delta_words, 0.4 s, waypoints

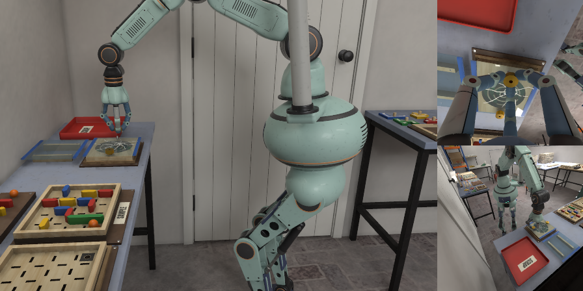R -345 387 1231, 0 100 0, 97 0 -24, 21, tips 0 -18 146, 17 9 147, -15 9 146. Base. Camera 457, 1 34 94, 100 -2 0

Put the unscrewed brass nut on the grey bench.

R right 16 up 3 away 22 cw 47 close 15t500508496i488494495m510496495 B500500500
